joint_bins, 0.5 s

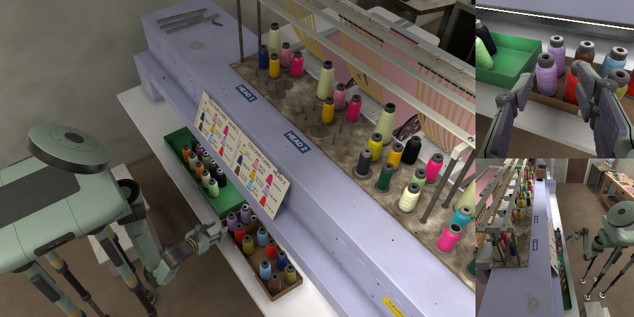R joints 105 15 -28 145 -90 107 -23, 495 -205 152, 87 29 -39, 32 -95 0, 52. Torso joints 609. Base. Camera 187 -1035 1561, 30 59 -75, 85 -53 -7

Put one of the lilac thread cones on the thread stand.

128 128 128 128 128 128 128 111 128 129 146 128
